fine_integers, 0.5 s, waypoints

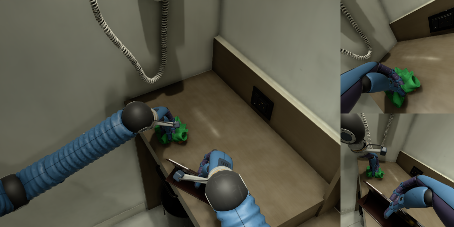R 556 -297 86, 18 38 -91, 98 -11 15, 22, tips 15 15 145, 23 51 141, 6 53 142, -11 50 138. L 724 -148 24, 9 -25 -96, -98 -20 -4, 1, tips 11 -36 144, 23 -49 142, 6 -54 143, -10 -44 137. Camera 52 -406 846, 66 25 -71, 31 -95 -5
55560,-29700,8599,-21496,-19844,-5948,2188,1484,1516,14465,2254,5134,14132,601,5275,14236,-1074,4993,13782,72350,-14779,2352,23111,-18896,3517,96,1112,-3590,14371,2327,-4949,14189,628,-5425,14284,-1005,-4361,13678

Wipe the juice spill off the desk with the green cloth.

55559,-29761,8503,-21488,-19839,-5925,728,1498,1791,14544,2250,4998,14132,585,5039,14115,-1042,4809,13698,73635,-18186,2055,23072,-18883,3420,0,1920,-8154,13110,1818,-2730,12966,560,-3662,13509,-968,-3913,13456
